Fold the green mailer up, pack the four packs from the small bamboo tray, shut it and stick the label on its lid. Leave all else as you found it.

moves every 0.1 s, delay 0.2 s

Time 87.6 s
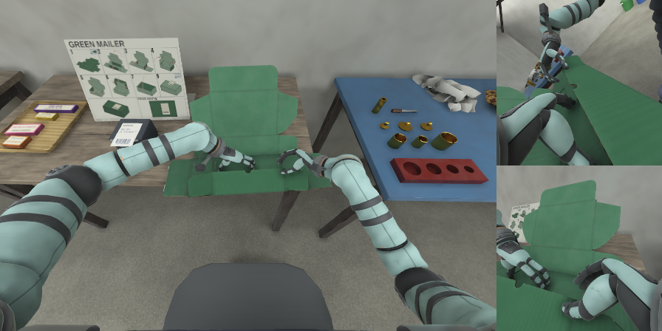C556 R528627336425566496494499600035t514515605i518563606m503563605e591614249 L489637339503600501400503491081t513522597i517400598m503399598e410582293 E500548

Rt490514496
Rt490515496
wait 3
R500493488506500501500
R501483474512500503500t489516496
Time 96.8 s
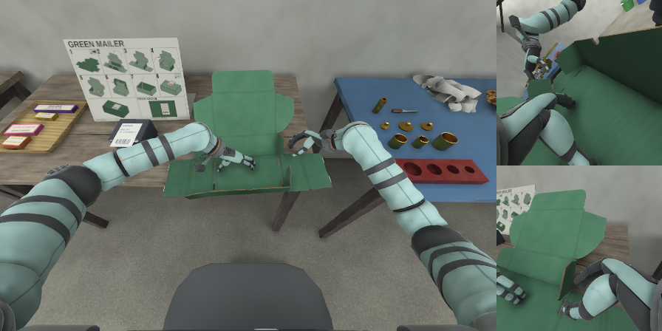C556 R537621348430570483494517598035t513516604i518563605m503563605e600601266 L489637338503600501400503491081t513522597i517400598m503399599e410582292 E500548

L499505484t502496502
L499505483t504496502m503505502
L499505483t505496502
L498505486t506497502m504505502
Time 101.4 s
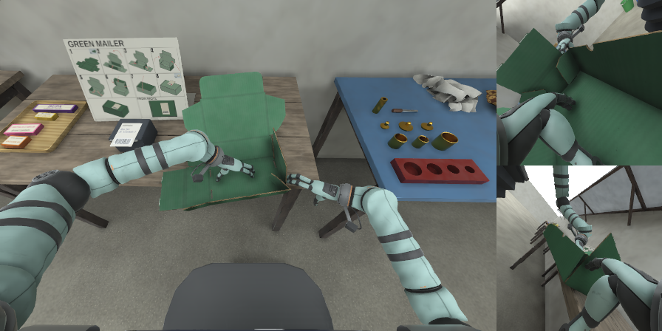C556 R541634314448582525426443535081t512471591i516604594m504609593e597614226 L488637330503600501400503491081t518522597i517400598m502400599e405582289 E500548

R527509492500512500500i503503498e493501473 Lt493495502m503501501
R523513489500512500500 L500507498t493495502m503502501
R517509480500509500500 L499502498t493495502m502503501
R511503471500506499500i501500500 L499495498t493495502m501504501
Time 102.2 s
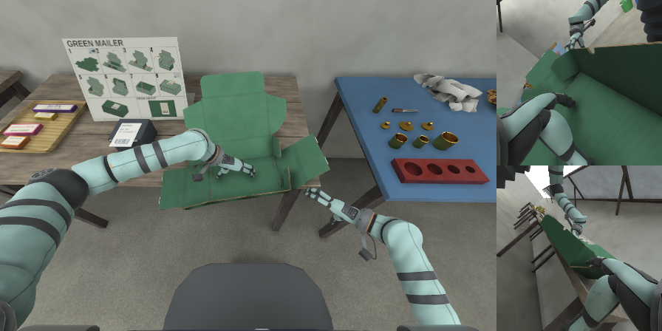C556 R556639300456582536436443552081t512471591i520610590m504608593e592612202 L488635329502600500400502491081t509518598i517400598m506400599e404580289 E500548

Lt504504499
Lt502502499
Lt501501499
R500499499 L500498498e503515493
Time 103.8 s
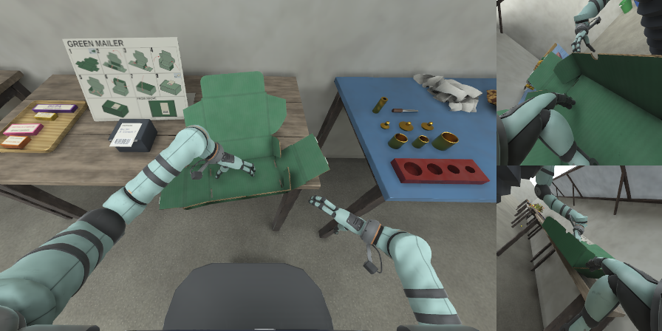C556 R557639296456582537438443553081t512471591i518608592m504608593e591610197 L488633329502600500400502491081t513521597i517400598m504399599e416603276 E500548

R493474510496492491500i500495504m500495504 L486484498496491496500t500489507i500512507m500513506
R492469512495490490500i500495504m500495504e534490535 L480487497495488495500t500490505i500513505m500513504
R492469513495490489500e533489541 L476494498494486495500t500492503i500515503m500513501
R490469513495490489500t500502501e532485546 L474496498493485495500t500490502m500512500
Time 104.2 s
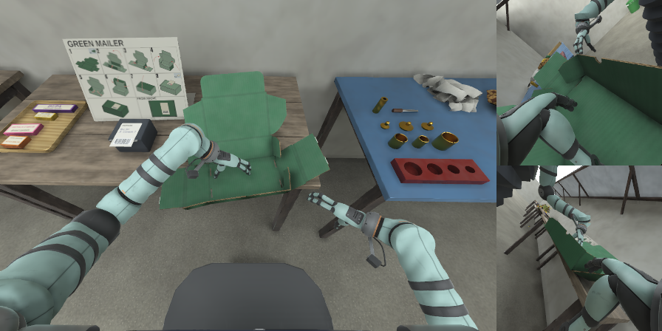C556 R555634298460586531430449551081t512474594i518604595m504604596e599608203 L485630328505600497401504485081t513516601i517406602m504407604e413602275 E500548

R488470512495490490500e529482550 L474496497493485495500t500490501i500510500m500512500
R484471512495490491500t500502501e522481553 L475496497494485495500i500512500m500512500
R480473512495491491500t500504502i500495502m500497501e515482556 L475497497494485495500t500494500i500512500m499512500
R474475512496492491500t501500500i500499500m500499500e507484558 L475496497493485495500t500491500i500512500m499511500
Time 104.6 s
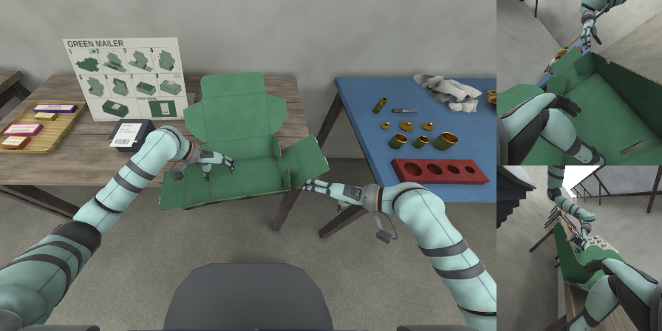C556 R552621304472594519416466542081t512477596i518601597m504601599e613602222 L475628327514598490408509462069t513504605i517422605m504422605e404603268 E500548

R469477513497493493500t500500501m500501500e498487558 L475497497493485494500t500487500i500505500m500505500
R464480513497493494500t500499500i500502499m500501500e489489558 L474496497493485494500t500488500i500504500m500504500
R461484513497494494500m500501500e480491557 L475496497493485495500t500499500m500501500
R460490517497495495500i500501500e473494553 L476497496494485495500t500491499i500509498m500506499
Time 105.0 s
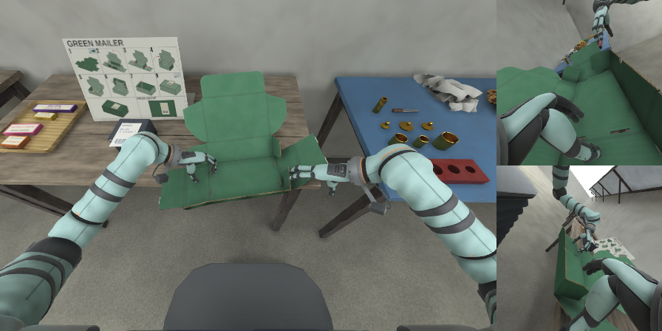C556 R541610309483598510407481533081t513478597i518599598m504600599e616594248 L464626326525595484420511441046t513494605i517436605m503435605e397603259 E500548

R461496521498495496500e468496547 L476497496494485495500t500499500i500501500m500501500
R465503524499496496500e466500538 L478497494493485495500t500495500
R469509527499497497500e465503531 L481498492493485495500t501488498i500505499m500503499
R471514527499497497500e464504525 L484499490494485495500t500498500i500498500m500499500
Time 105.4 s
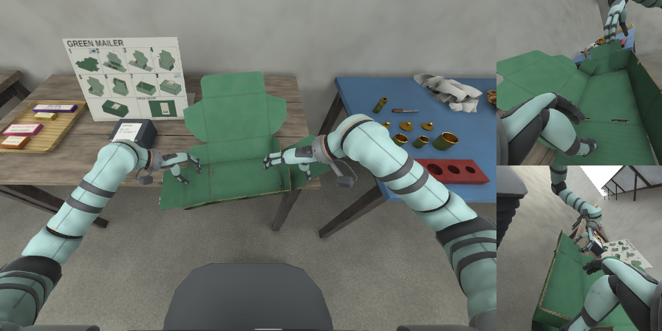C556 R524607317492600504404491525081t513478597i518600598m504601599e605591271 L453625325537591482438510422033t513486604i517441604m503439605e392602251 E500548

R473518526499497497500 L487500487494486495500
R478524523500497498500 L491501485493485494500
R484529519 L495502483493485494500e501506475
R491531514 L498502481494485495500e503507473
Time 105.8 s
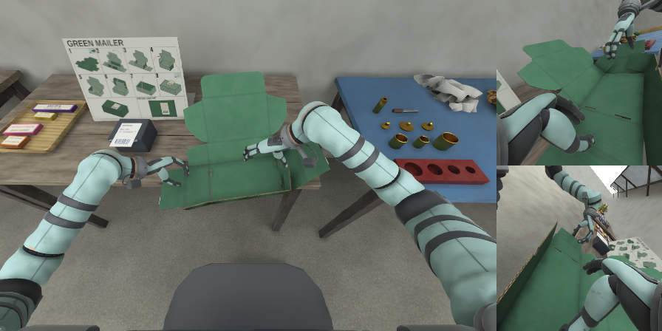C556 R511613329498600500402498520081t513478597i518600598m504601599e590591284 L446625321548586483458506410030t513481604i517439605m503438605e388602240 E500548

R495530510 L500502479494485495500e504505472
R498527506 L502503478493486495500e506504471
R500523504500500500500 L502504478493485495500e508504471
R501519503 L502504478493485495500e509505470
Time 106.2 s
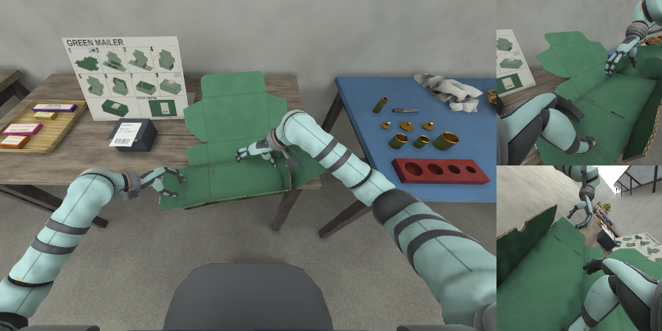C556 R506627336498600500402498519081t513478597i518600598m504601599e581596284 L445626313559580487481499402034t513484604i517437605m503437605e389604227 E500548

R500516502 L501504478493485495500
R500513502 L502503478494485494500
R501510502 L502503479494487495500
R501507500 L501502487496492497500
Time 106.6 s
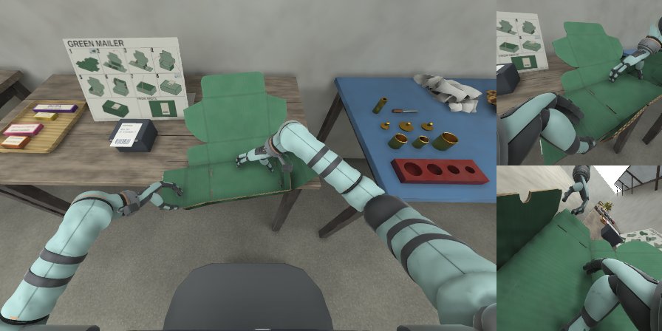C556 R505636338498600500402499518081t513478597i518600598m504601599e578599283 L445629304568573494504489401034t513484604i517437605m503437605e393606214 E500548

R501507500
Rt500501500m499499501
L501499501
L503498501
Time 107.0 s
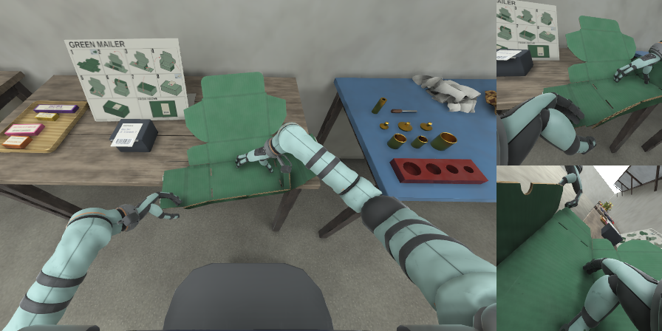C556 R505638340498600501402498519081t513478597i518600598m504601598e577600284 L446630299572569500516483403034t513484604i517437605m503437605e397607207 E500548

Rm498499502 L514498504
L524498509
Rt500501501m497498502 L522496517
Rm497498502 L515494524e508512529
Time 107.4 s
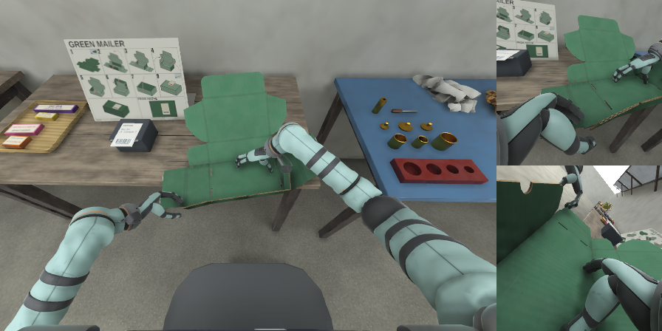C556 R505638340498600501402498518081t513478596i518600598m505601598e577600284 L449630300572570499516483403034t513484604i517437605m503437605e398608208 E500548

Rt500502501 L507494529e505509533
Rt499502501 L503495532e502505534
Rm497498503 L508497531e506505533
L516499527
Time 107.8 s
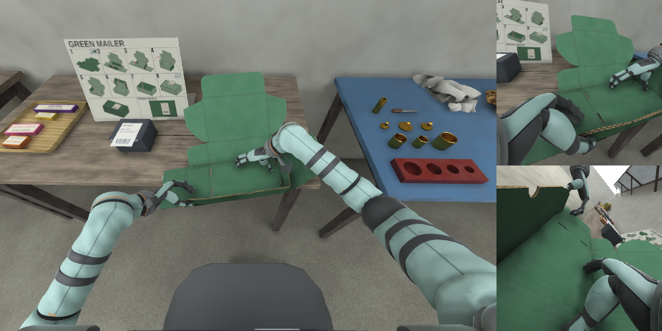C556 R505637340498600501402498518081t513478596i518600598m504601598e577600283 L455628309572570499516483403035t512485604i517437605m503437605e401613220 E500548

L525499520
Rt499503502 L531498511t501498500
R501507500m497498502 L533499501
L532501494t502499500
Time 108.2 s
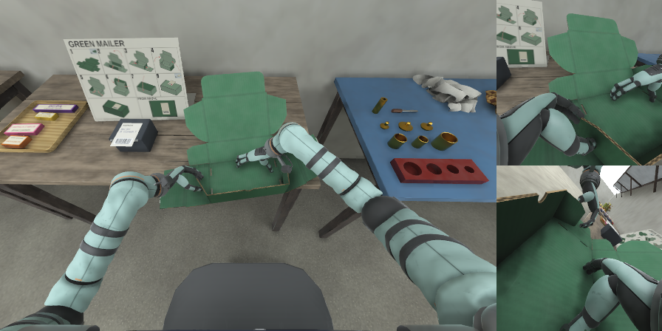C556 R505637340497600501402497518081t513478596i518600598m504601599e577600283 L462628321572569499516482403035t512485604i517437605m503437605e406616234 E500548

L529503486
L525504482
Rt498504502m496498502 L515503488
hold
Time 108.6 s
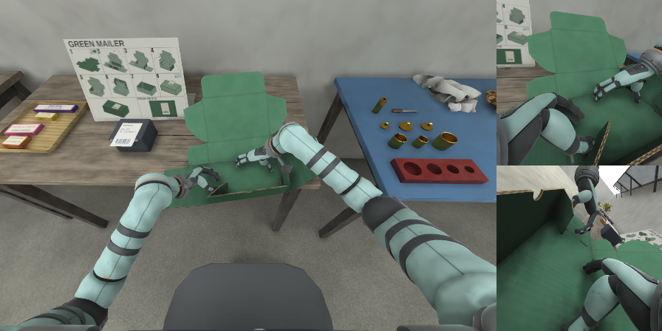C556 R505637339497600501402497518081t513477597i518600598m504601599e577600283 L476628318572570499516483403033t513483604i517437605m503437605e415620234 E500548

Lt501501500
L497498502t500502500
Rm497498501 L483491509
L467485515
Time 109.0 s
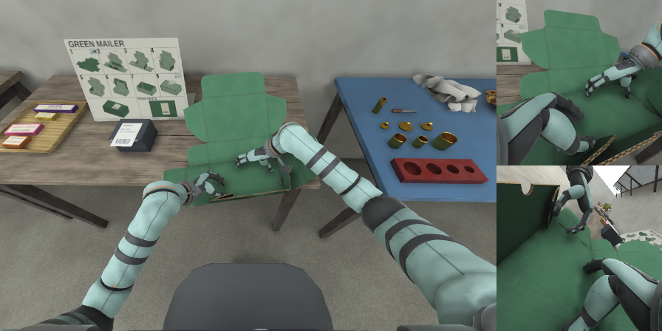C556 R505637339497600501402497518081t513478597i518600598m504601599e577600283 L479629315572570499516483403033t514483604i517437605m503437605e417621232 E500548

Rt499504502 L457487508t499502501e471488501
Rt499505502 L453493500t499501500e470487488
Rm497497502 L454497505501500497500t499500500e473487489
Rt498505502 L456500515501499494500e479488497
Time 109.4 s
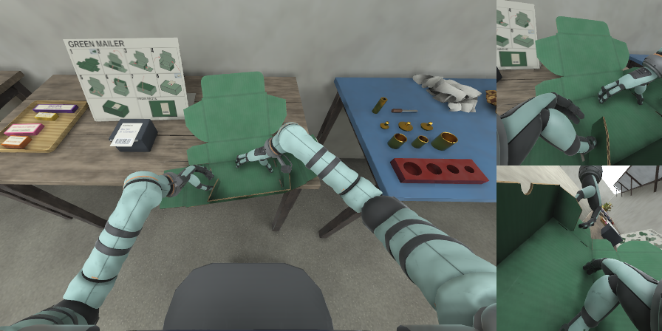C556 R505637339497600501402497518081t513477597i518600598m503601598e577600283 L467625319572570499516483403034t513484604i517437605m503437605e408617234 E500548

L458501524501498492500e484490505
Rm499496502 L462501529501498492500e490493512
Rt498505502m500495502 L471504536501498493500
L481508542501498494500
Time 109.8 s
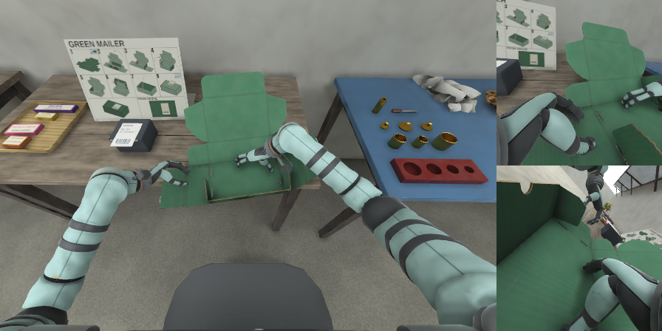C556 R505638340498600501402498518081t513478597i518600598m502602598e577600283 L447625325577563501515482403035t513485604i517437605m503437605e398612233 E500548

L487510545501498494500
Rt499505503m501494503 L491510543501499495500
L497506526501499498500
Rt499505503 L501502508
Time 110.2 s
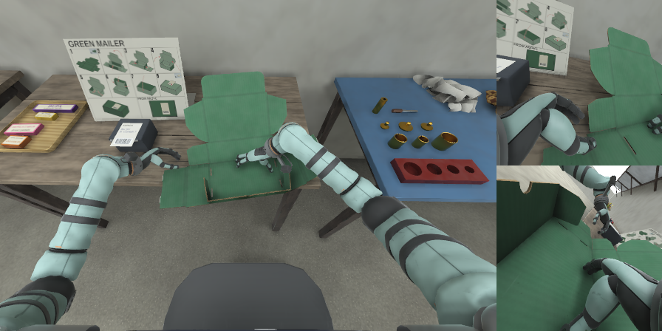C556 R505638340498600501402498519081t513478596i518600598m502602598e577600283 L437627343584554503515482403035t513484604i517437605m503437605e399610246 E500548

Rt497506503
Rm501493504
L502499500500500500500
Rm502493504
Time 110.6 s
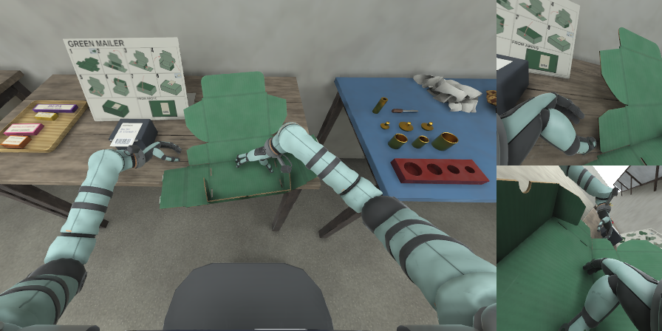C556 R505637339498600501402498519081t514477596i518600598m502602598e577600283 L436629349585552504516483403035t513484604i517437605m503437605e401609251 E500548

L509500502
Rm502492503 L523500504e512506505
Rt497505502 L529497500500501501500e513507503
L527492491500501502500
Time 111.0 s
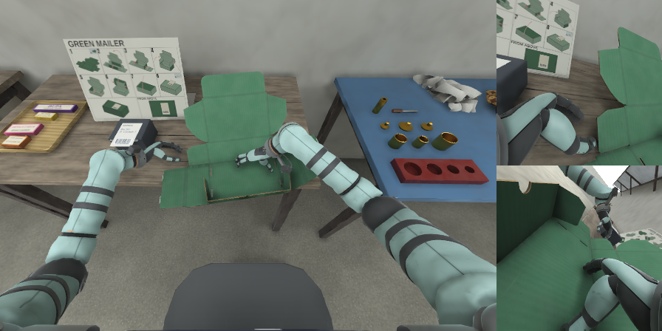C556 R505637339497600501402497519081t513478597i518600598m502602599e577600283 L437629350585552504516483403035t513484604i517437605m503437605e402610252 E500548

Rm502492503 L521489481499501503500
Rm502491503 L515486474499501505500
L515487472499501507500
Rt498505503 L521489474498502510500i501502500
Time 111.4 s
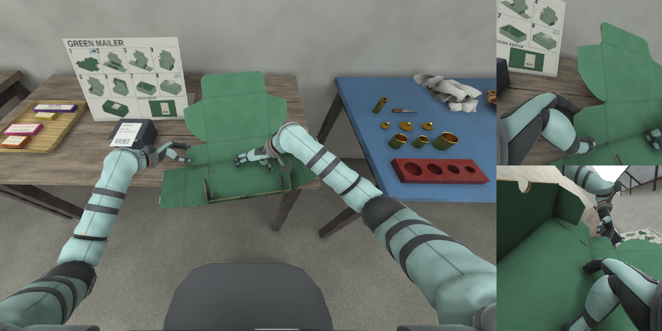C556 R505637339497600501402497519081t513478596i518600598m503602598e577600283 L448627346584555503515483403035t513484604i517437605m503437605e405612249 E500548

Rm503491504 L528492481499503511500
L533496491500502509500e514505507
Rm503490504 L536500500502502506500e522508511
L537504508504502503500
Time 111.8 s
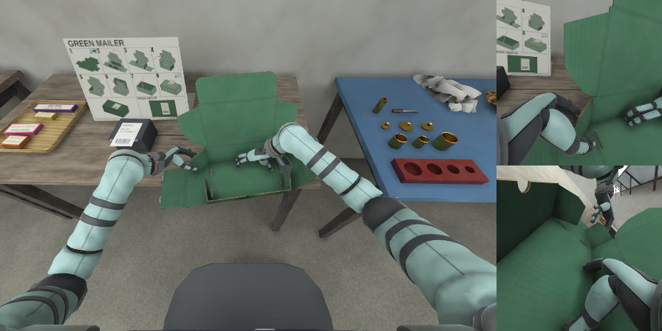C556 R505637339498600501402497519081t513477596i518600598m503602598e577600283 L457623335575566501516483403035t513484604i518437605m503437605e403612245 E500548

L531510514505501501500t500494499i500503500m500502500
L525514518505500500500t500499500i500499500m500500501
L517513516504500500500
hold
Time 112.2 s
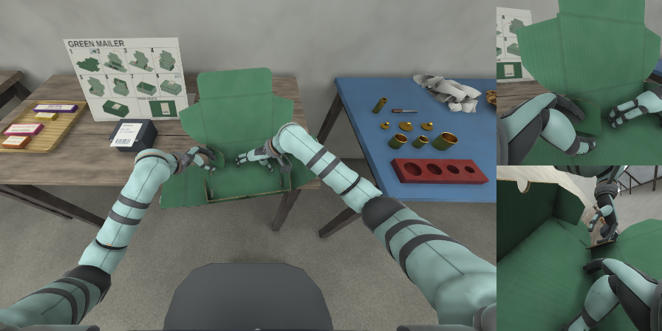C556 R505637340497600501402497519081t513477596i518600598m503601598e577600283 L471625338571571503515489402033t513484604i518439605m503438605e413616250 E500548

L501501501m500498500
Rm503490504
hold
Rm503489504
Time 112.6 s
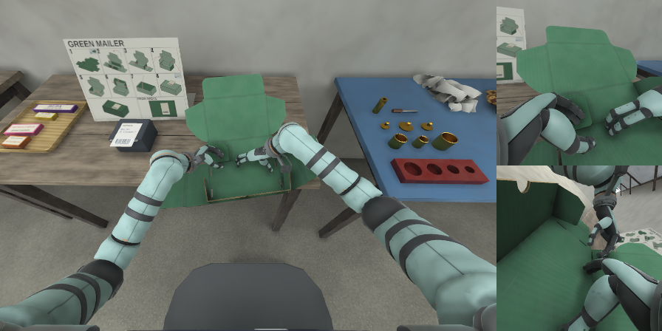C556 R505637340497600501402497519081t514477596i518600598m503601598e577600283 L476629342571570506515493401033t513484604i518438605m503438606e417617252 E500548

L495494497498500500500
Rt497506503 L485485491494500500500
L476481490493500499500
L471484493494500499500
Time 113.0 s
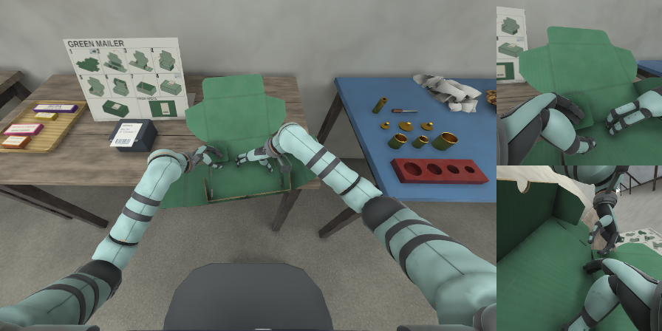C556 R505637340497600501402497520081t514477597i518600598m503602598e577600283 L474627341571570504515490402034t512484604i518437605m503437605e416617252 E500548

Rt497506502 L468488497496500499500
L466492502m500501500
Rm503488503 L473496504
L488498502
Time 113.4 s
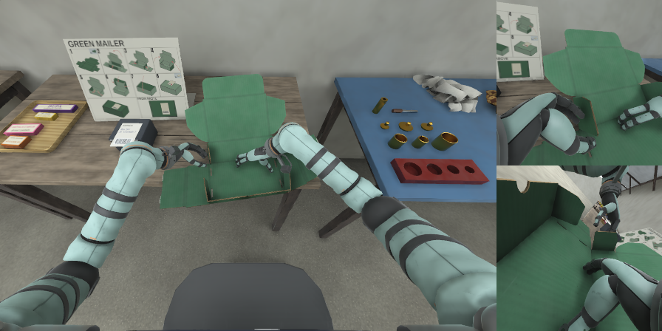C556 R505637340497600501402497520081t513477596i518600598m503601599e577600283 L460621338572570499515483403034t512484604i518438605m503437605e406612251 E500548

Rt499505503
Rm503488504
Rt500505503m503489504
Rt499505503
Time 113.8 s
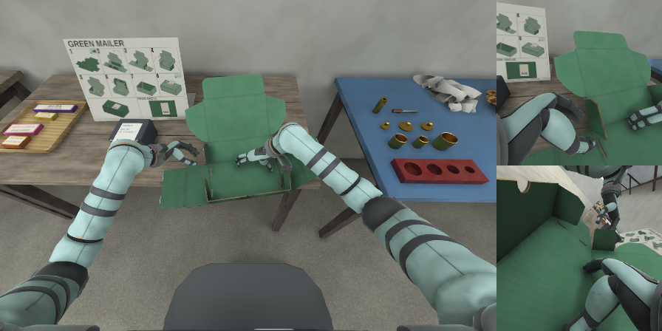C556 R505637339497600501402497519081t514478596i518600598m504600598e577600283 L455620339572570499515483403034t512484604i518438605m503438605e402610251 E500548

Le505503501
Rm501491504 Le515509500
Rm501492504 Le523513499
Rm500493504 Le527513499
Le520509500
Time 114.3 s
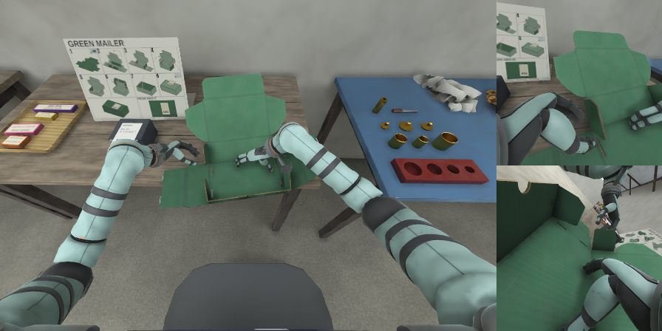C556 R505637339497600501402497519081t514477597i518600598m505598599e577600283 L455620339572570499515483403034t512484604i518438605m503438605e405612251 E500548

Rt498505502m499494503
hold
Rt498505502m499495503
hold
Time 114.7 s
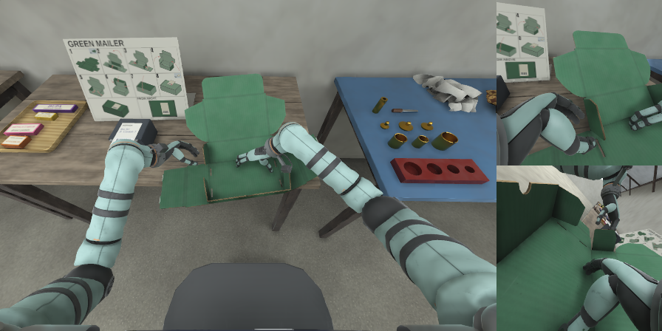C556 R505637339497600501402497519081t514478597i518600598m505599599e577600283 L455620339572570499515483403034t512484604i518438605m503438605e412616250 E500548

Rt498505502 Lt500501500i500499500m500499500
Rm499496502 L495498493503502503500t500506500i500494500m500494500
L488496482509505506500t500512500i500488500m500488500
Rm498496502 L484495475513508508500t500516500i500484500m500484500
Rm498497502 L484495474513508509500t500519500i500482500m500482500e491501468
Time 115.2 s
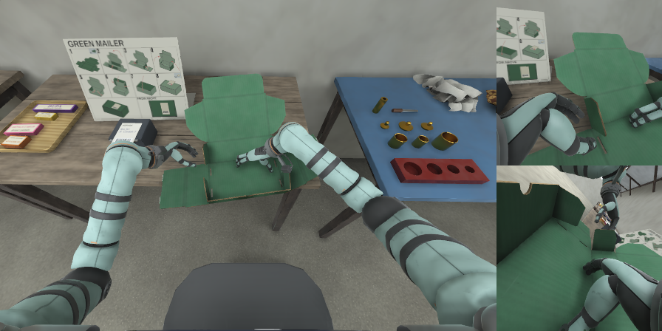C556 R505637339497600501402497519081t513478597i518600598m505599599e577600283 L453620337569572500514487402039t512486604i518434605m503435605e411616249 E500548

Rt498504502 L484496474513508509500t500519498i500482498m500482499e493500467
Rt498504502m498497502 L484495474513508508500t500518495i500483495m500482496e491499466
L484496474513508508500t501517491i500484491m500483492e491497465
Rm498498502 L484496474513508509500t500517489i500483488m500485490e493496464
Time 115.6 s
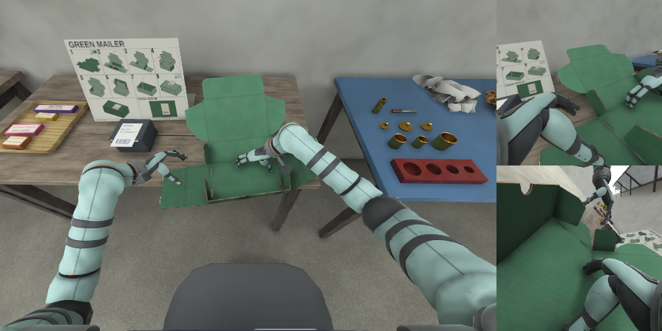C556 R505637340497600501402497519081t513479597i518600598m504599599e577600283 L446618325559580509502509400081t512508604i518412604m503413605e407616235 E500548

L487500473513508509500t499513491m500487491e498495462
L491507471513509508500t500508494i500492494m500491494e505496458
Rm498499502 L496514470513508508500e512496455
Rm498499501 L500520469513508509500e516495454
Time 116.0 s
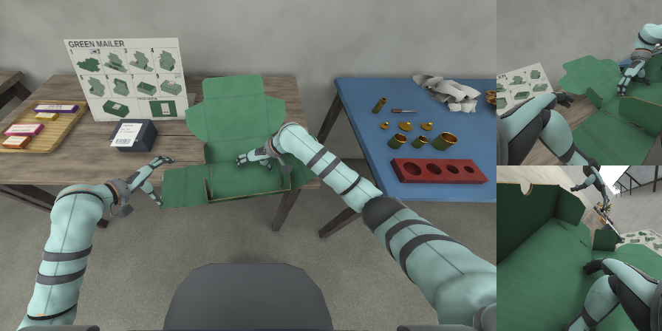C556 R505637340497600501402497519081t513478597i518600598m504599599e577600283 L439618313550585519487529405081t512527593i518394593m503395595e405615218 E500548

L502522468513508509500
Rm498500501 L502523468513508509500
L502523469514508509500e517486461
L501523469514508509500e518486466
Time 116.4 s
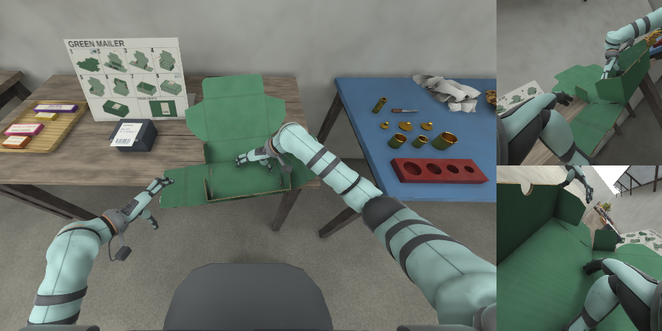C556 R505637340497600501402497519081t513478597i518600598m504599599e577600283 L439627299541585532471545415081t513529592i518393592m503392593e411612198 E500548

L502526472512508508500e519489473
Rm498501501 L503530478510507507500e520494483
L505536490507505506500
L507542505e506511512
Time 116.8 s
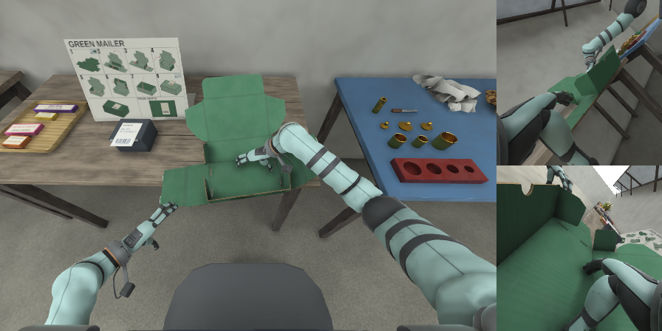C556 R505637340497600501402497518081t512479597i518600598m503600599e577600284 L439638286535582544456556430081t513529592i518393592m503392593e420606183 E500548

L510533523e494516525
Rm498501501 L513515538
L512494534
Rt501504502m501500501 L508476517
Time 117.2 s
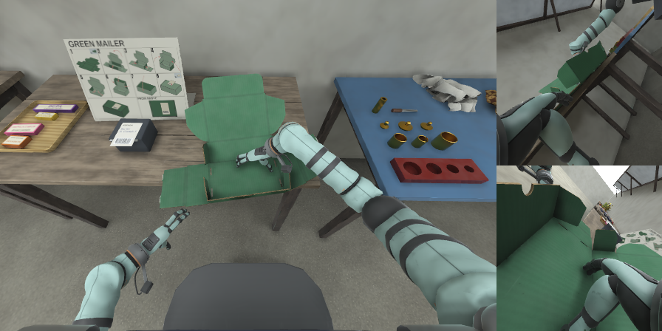C556 R505637340498600501402497519081t512479597i518600598m503600599e577600284 L443653292534582547452558434081t513529592i518393592m503392593e423610187 E500548

L505468507500502501500m502498499
L507468508500506500500
Rt502504502m502499502 L511471513500509500500e480502520
Rm503499502 L516476516500512500500e481505528
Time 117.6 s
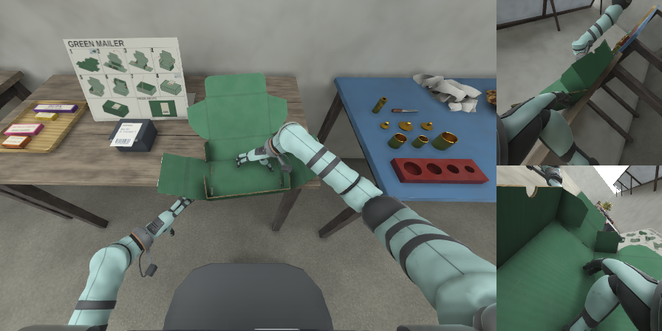C556 R505637340498600501402498519081t511478597i518600598m501602598e577599283 L447644299535582546450558435081t513529592i518393592m504393594e419613193 E500548

Rm503499502 L522482516500513500500m499500500e484506532
Rt503505503m504499502 L527489514500513500500i500496498e490506532
Rm504498502 L521494509500509500500
L510497503i501495497
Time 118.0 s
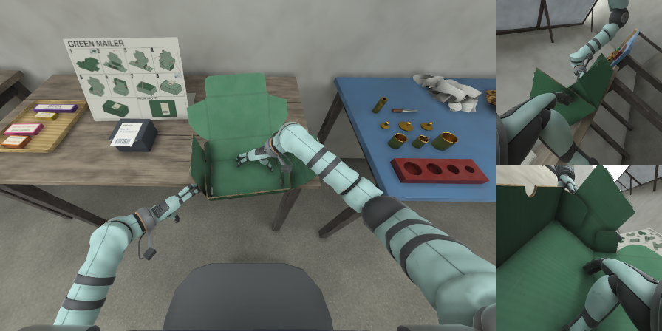C556 R505637340497600501402497519081t512478597i518600598m502601599e577600283 L455635305542582539439557445081t513529592i517395593m504391593e411614204 E500548

L496500497500498500500i503494496
L482503492500493500500
Rt503506503m502496502 L476508487500489500500
Rm502495502 L478513485500488500500i502499499
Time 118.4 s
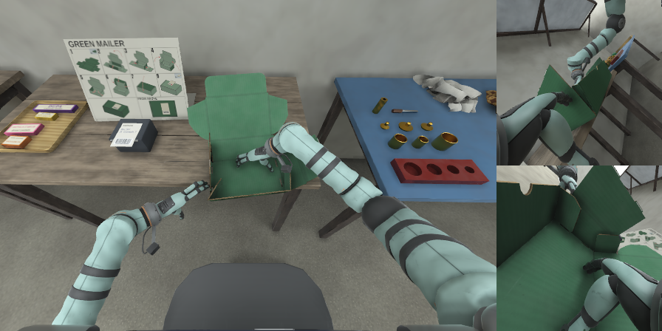C556 R505638340498600501402497519081t512477597i518600598m504603598e577600283 L457634305543582538438558446081t513529592i517391591m503391593e410615208 E500548

L485511480500489500500i502500500e519494468
Rm502494502 L494505472500492500500e520490464
Rm502494502 L499502467500495501500i500501501e518486463
L500501466500496501500i499502502e517483464
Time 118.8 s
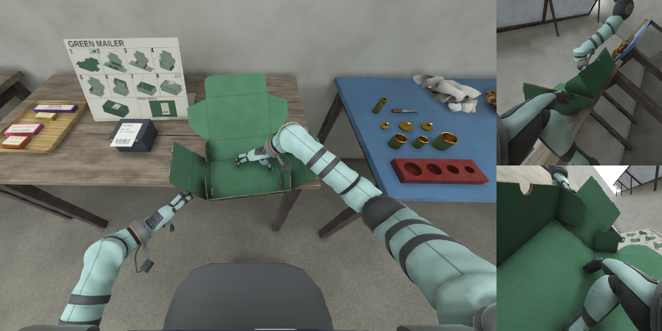C556 R505638340498600501402498519081t512477596i518600598m504603598e577599283 L449639298537582545448558437081t513529591i519390590m503391593e415612195 E500548

Rm502493503 L500500475500497500500
L500499489i499502501
Rt504506503m502492503
hold
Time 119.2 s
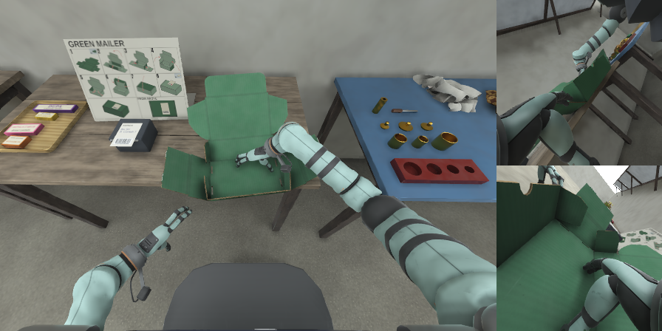C556 R505638340498600501402498519081t512477596i518600598m503603598e577599284 L448639286534582547452558434081t513529591i519392592m503391593e422606181 E500548

hold
Rm502491504 L507494501500504500500t500495504i500505505m500506505
L517486504500510500500t500490507i500511508m500512508
Rm502490504 L523481506500515499500t500489507i500512508m500512508
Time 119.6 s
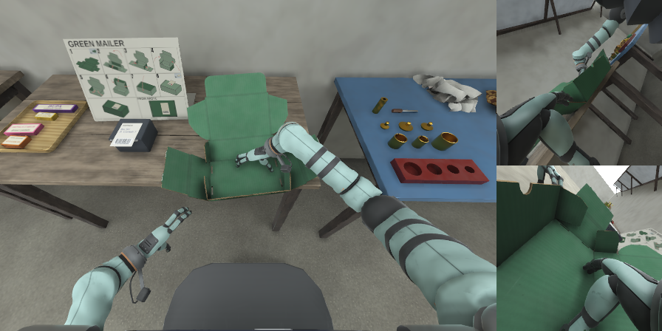C556 R505638340498600501402498519081t512477596i518600598m503603598e577599283 L449639286534582546451558435081t513529592i518393592m503392593e422605180 E500548

L524480506500516499500t500492505i500514508m500512507
L526482507501514499500t500495503i500511506m500511505e485510526
Rm502489504 L531487508501511499500t500496502i500510505m500511504e496513526
L536492510500507500500t500496502i500511502m500511502e508516524
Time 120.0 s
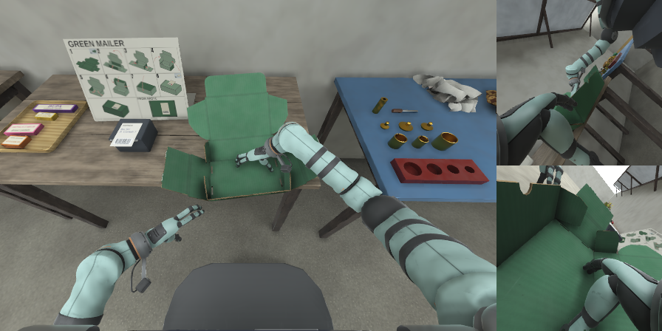C556 R505638340498600501402498519081t512477596i518600598m504602598e577599283 L459632288544581538439558446081t513518599i518407602m503405602e413608188 E500548

L540498512500503500500t500494503i500509501m500510501e522518522
Rm502489504 L536500520t500493503i500510500m500512500e526519525
Rm502488504 L527499530t500490503m500505500e520518535
R501505500499501500500 L515499529500501500500t500490502i500506500m500505500e510512534
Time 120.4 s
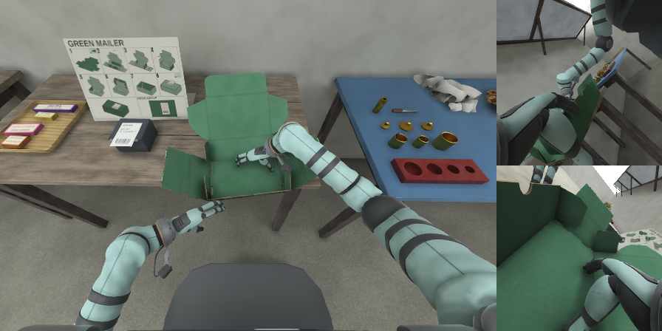C556 R505637340498600501402497519081t512477596i518600598m504602598e577599283 L475630293547581535435559452081t513513602i518420605m503419605e417614198 E500548

R501502504499502499500 L504499520500502500500t500492501m500503500
R502501509499504499500m500489504 L497499516500503500500t500494500
R502502514500505500500 L494500520500505500500t500496500
R502502517500506499500t500505502m498492503 L493500524500506500500t500496500
